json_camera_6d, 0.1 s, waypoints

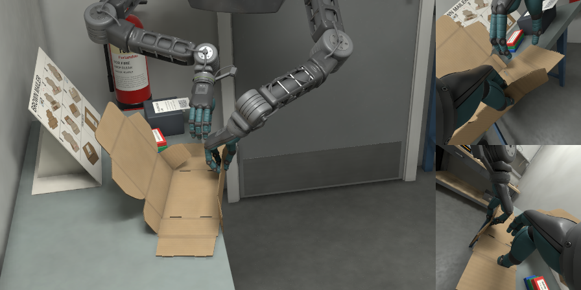R -35 -38 2018, 0 97 25, -16 25 -95, 63, tips 15 8 125, 21 86 125, 4 85 125, -13 86 121. L 13 58 1946, 9 86 50, 96 6 -28, 0, tips 16 -39 124, 21 -51 126, 3 -49 125, -12 -46 121. Base. Camera 1897, -5 -86 -51
{"right": {"position": [-0.035, -0.038, 2.018], "rotation": [0.987, 0.040, -0.153, -0.158, 0.251, -0.955], "gripper": 0.063, "thumb": [0.015, 0.008, 0.125], "index": [0.021, 0.086, 0.125], "middle": [0.004, 0.085, 0.125], "ring": [-0.013, 0.086, 0.121]}, "left": {"position": [0.013, 0.058, 1.946], "rotation": [0.267, -0.505, 0.821, 0.959, 0.061, -0.275], "gripper": 0.000, "thumb": [0.016, -0.039, 0.124], "index": [0.021, -0.051, 0.126], "middle": [0.003, -0.049, 0.125], "ring": [-0.012, -0.046, 0.121]}, "base": [0.000, 0.000, 0.000]}

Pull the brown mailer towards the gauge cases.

{"right": {"position": [-0.035, -0.038, 2.018], "rotation": [0.989, 0.036, -0.146, -0.150, 0.252, -0.956], "gripper": 0.063, "thumb": [0.015, 0.008, 0.125], "index": [0.021, 0.086, 0.125], "middle": [0.004, 0.086, 0.126], "ring": [-0.013, 0.086, 0.121]}, "left": {"position": [0.015, 0.059, 1.944], "rotation": [0.250, -0.508, 0.824, 0.965, 0.059, -0.257], "gripper": 0.000, "thumb": [0.016, -0.036, 0.124], "index": [0.021, -0.054, 0.126], "middle": [0.003, -0.052, 0.125], "ring": [-0.012, -0.049, 0.121]}, "base": [0.000, 0.000, 0.000]}
